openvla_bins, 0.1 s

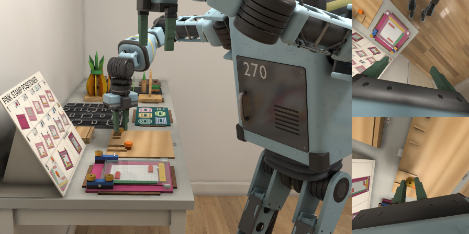R -191 37 1550, -3 97 25, 81 -12 58, 22. L -48 -175 1062, -4 97 25, 54 23 -81, 110. Base. Camera 1325, 4 -97 -25

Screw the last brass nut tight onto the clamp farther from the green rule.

128 130 116 131 90 119 39 128 128 128 128 128 128 255 128 128 128
